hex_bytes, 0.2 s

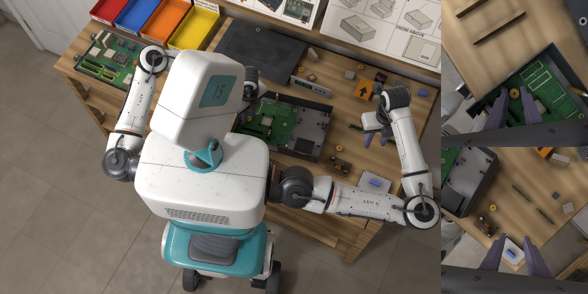R 363 1298 635, 0 100 0, 100 0 10, 40. L -37 1402 811, -4 100 5, 77 0 64, 27. Base. Camera 1448, -9 89 44, 100 10 0

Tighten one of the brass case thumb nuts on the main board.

800800800800800800B0C7F97FB81D7FB76C800CA8800800800
